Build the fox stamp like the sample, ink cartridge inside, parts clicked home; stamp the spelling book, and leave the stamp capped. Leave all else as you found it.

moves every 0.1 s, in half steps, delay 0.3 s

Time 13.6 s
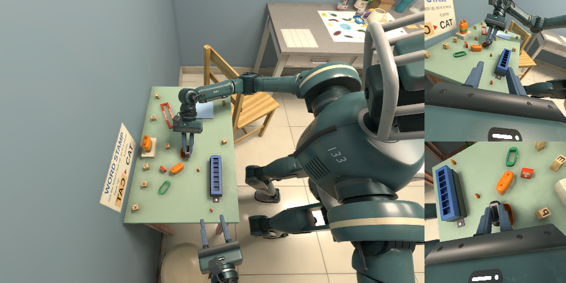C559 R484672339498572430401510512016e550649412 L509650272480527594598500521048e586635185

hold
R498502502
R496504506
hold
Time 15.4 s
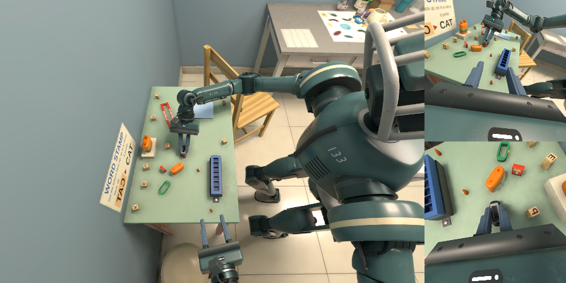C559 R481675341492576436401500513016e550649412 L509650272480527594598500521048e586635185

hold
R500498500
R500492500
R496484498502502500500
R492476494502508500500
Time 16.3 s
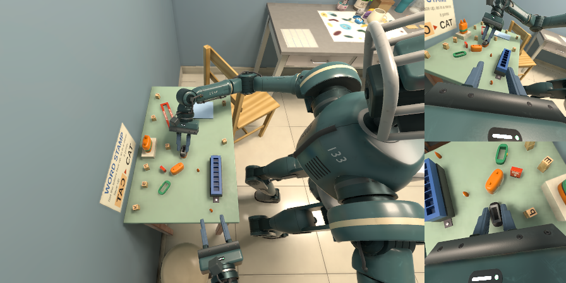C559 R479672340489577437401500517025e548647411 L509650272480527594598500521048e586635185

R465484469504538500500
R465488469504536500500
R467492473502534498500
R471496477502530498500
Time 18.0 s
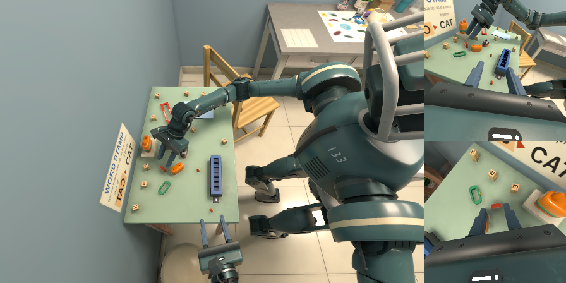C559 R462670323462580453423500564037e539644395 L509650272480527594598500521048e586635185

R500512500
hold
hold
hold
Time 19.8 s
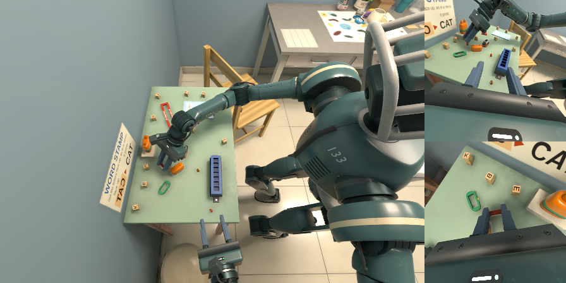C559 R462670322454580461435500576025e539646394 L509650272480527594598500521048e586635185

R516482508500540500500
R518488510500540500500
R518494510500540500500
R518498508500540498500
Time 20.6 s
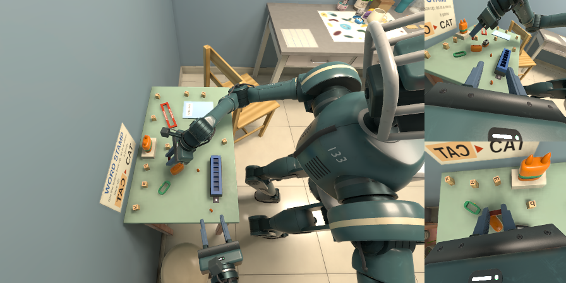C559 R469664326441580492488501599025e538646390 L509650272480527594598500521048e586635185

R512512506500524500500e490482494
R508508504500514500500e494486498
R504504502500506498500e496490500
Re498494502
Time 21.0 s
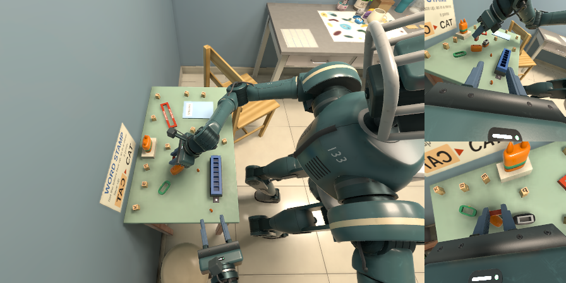C559 R472666327440580506511501599025e536641390 L509650272480527594598500521048e586635185

R498502500500500500500
hold
R500500500
R502500504498500502500
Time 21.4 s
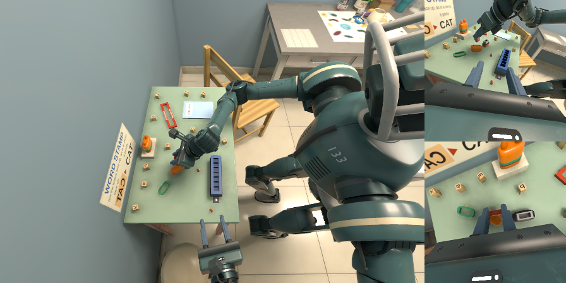C559 R473666327441580508514500599025e535640390 L509650272480527594598500521048e586635185

R506500512498500504500e504496520
R513500528496500512500e511492546
R523498547492500520500e526498575
R529500557490498522500
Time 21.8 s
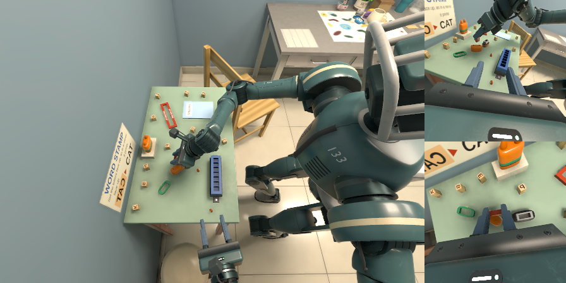C559 R473666329440579507514501599025e536640392 L509650272480527594598500521048e586635185

R529502557490498522500
R523504543492498518500
R513508526496500510500
R504510512498500504500
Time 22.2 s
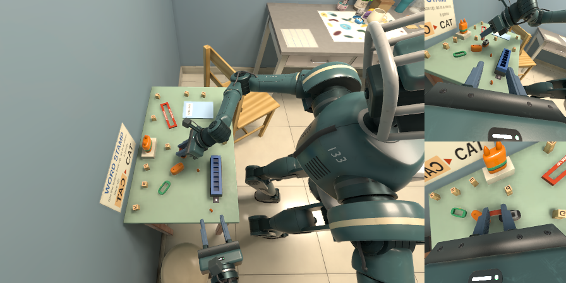C559 R478666340428569502513510599025e543641408 L509650272480527594598500520048e586635185

hold
R502504502
R504502504
R504504504
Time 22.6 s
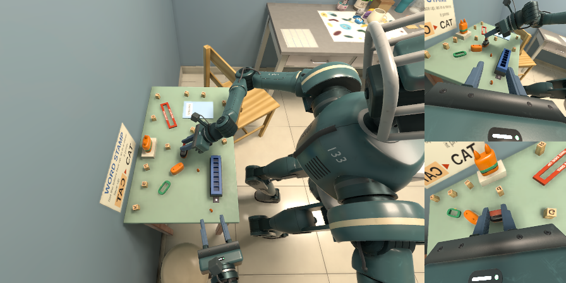C559 R480668343424565500512513599025e547643413 L509650272480527594598500521048e586635185

R502504502502500496500
R498506500506500488500
R492508498509502476500
R492512496511502472500
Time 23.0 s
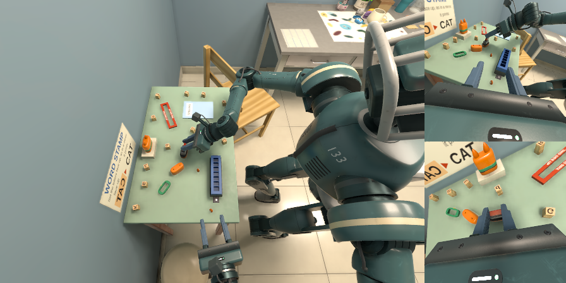C559 R481668344425566501512512599025e547643413 L509650272480527594598500521048e586635185

R494518496509500474500
R496512496506498482500
R498510498
R498506500
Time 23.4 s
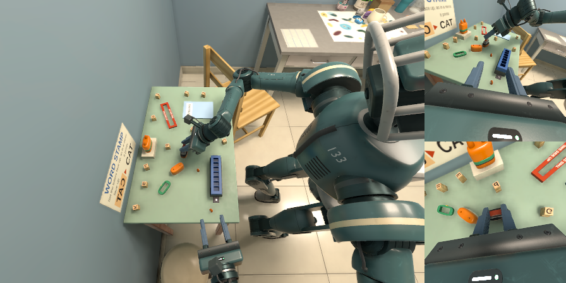C559 R480671343438578506513503599025e543640408 L509650272480527594598500521048e586635185

hold
hold
R500500500500502500510
R500500500500500500509
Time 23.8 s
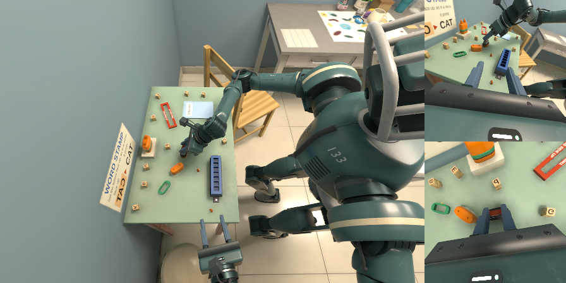C559 R479672343441580507513501599025e542640407 L509650272480527594598500521048e586635185

hold
hold
R500498500
R500488496500498500500
R496474492500492500500
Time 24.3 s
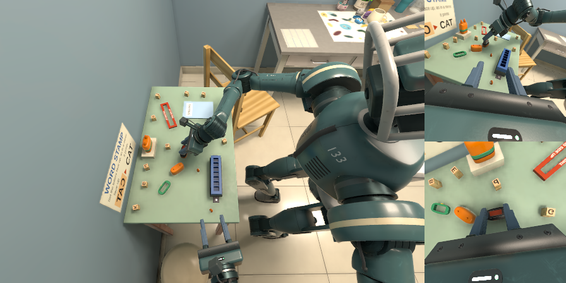C559 R479672343441580507513501599034e542640407 L509650272480527594598500521048e586635185

R492464480500480502500
R487462470500470502500
R485472464500466502500
R483486462500464502511
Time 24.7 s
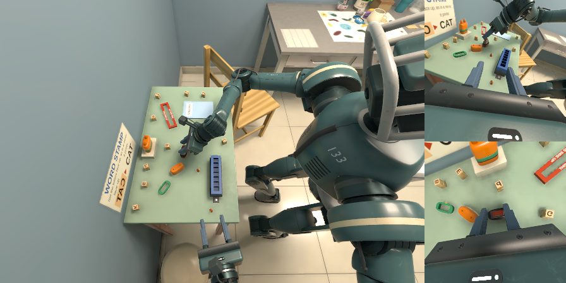C559 R478667341440580502505501600034e541638407 L509650272480527594598500521048e586635185

R483496460500462502500
R485498460498460502500
R485500462498460502500
R485500462498462502500
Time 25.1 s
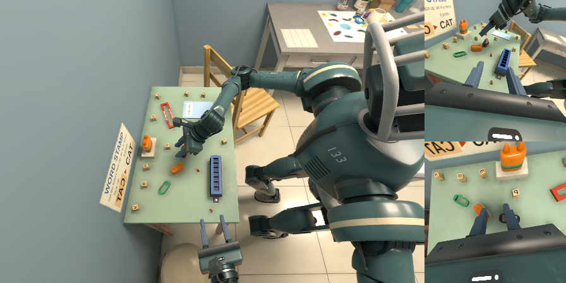C559 R475664334440579489482501598039e540636407 L509650272480527594598500521048e586635185

R485500462500462502500
R487500462500462502500
R487500462498462502500
R487500462498462502500
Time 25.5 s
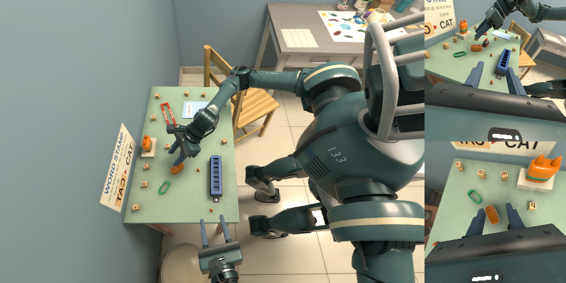C559 R472664325445578471455501589045e540635406 L509650272480527594598500521048e586635185

R489502462498462502500
R489508464498462502500
R489520468498466502500
R491532474500472500500
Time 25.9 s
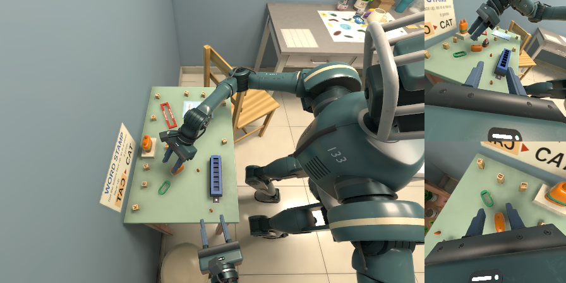C559 R470663317454577456432501573045e538634403 L509650272480527594598500521048e586635185

R496532482500480500500
R498522492500490500500
R500510498
hold
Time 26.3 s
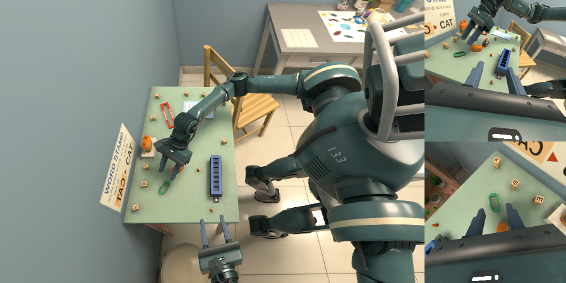C559 R468669310466576445416502554045e536636396 L509650272480527594598500521048e586635185

hold
hold
R498504496
R494512488
R487526476
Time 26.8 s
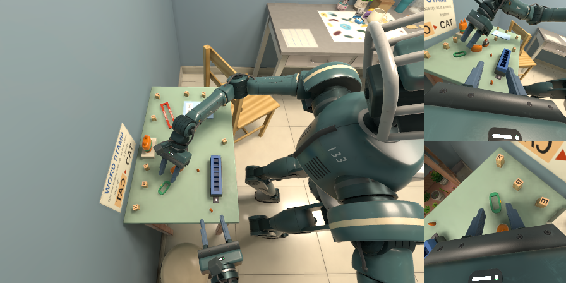C559 R468670310467576445415502553045e536637396 L509650272480527594598500521048e586635185

R483536468
R483536470
R485530476
R492520488502500502500
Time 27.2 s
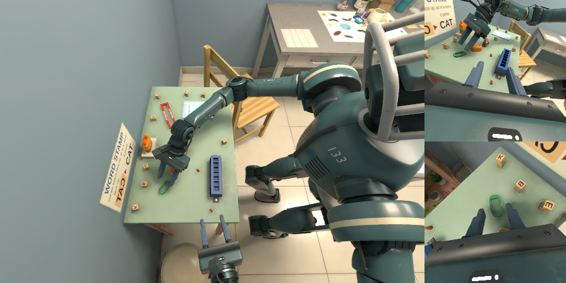C559 R465675306467576445415502553045e535638390 L509650272480527594598500521048e586635185

R498510494
R500504500
hold
hold
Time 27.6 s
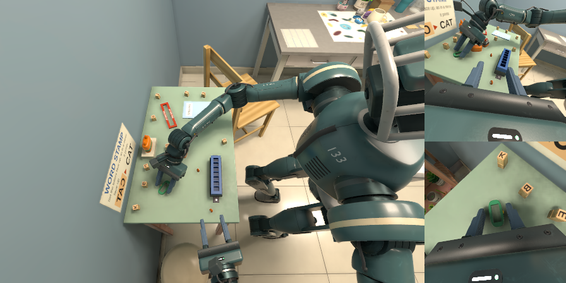C559 R463680302467577445415501553045e534640386 L509650272480527594598500521048e586635185

hold
R500500500498500500460
R500500500498500500460
R500500500500500500460
hold
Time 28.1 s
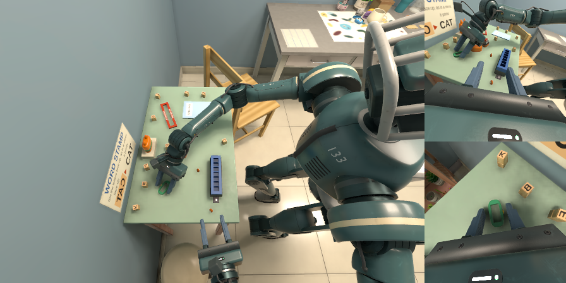C559 R463680302467576445415501553041e534640386 L509650272480527594598500521048e586635185

hold
hold
R502492502
R506482506500498500500
R516464520500492500500
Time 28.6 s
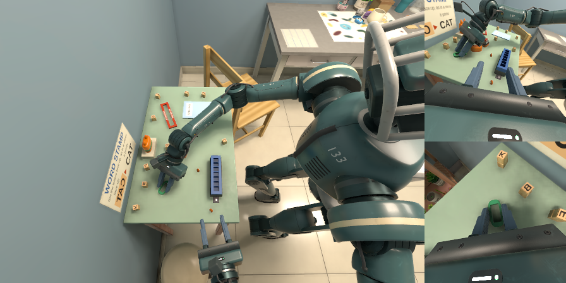C559 R463680302467576445415501553028e534640386 L509650272480527594598500521048e586635185

R531448537500486500500
R545442551500480500500
R555448561500478498500
R559458567500476498500
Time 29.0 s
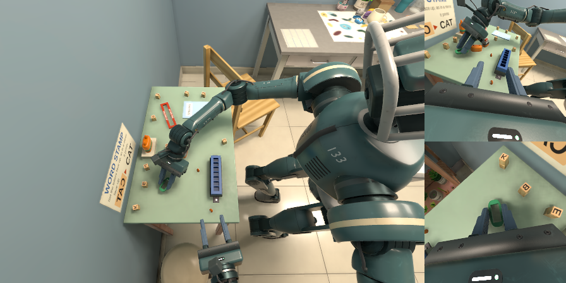C559 R466674305468576444413501550028e535639389 L509650272480527594598500521048e586635185

R561468567500474498500
R561484567500474498500
R561498567500474498500
R555512559500476498500
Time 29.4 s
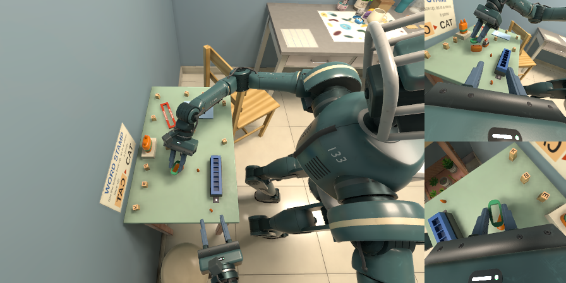C559 R478664319478577440406500535028e539635404 L509650272480527594598500520048e586635185

R545524549500482500500
R533528533500488500500
R516520520500492500500
R506510508
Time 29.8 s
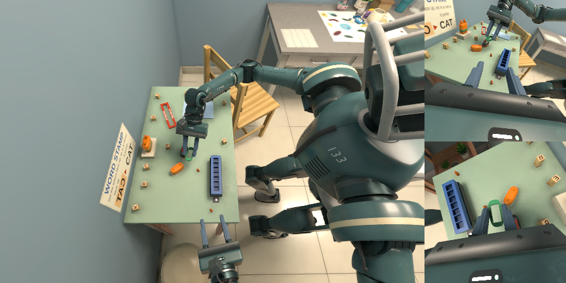C559 R491665333490577437401501517028e549636420 L509650272480527594598500520048e586635185

hold
hold
R500500500
hold
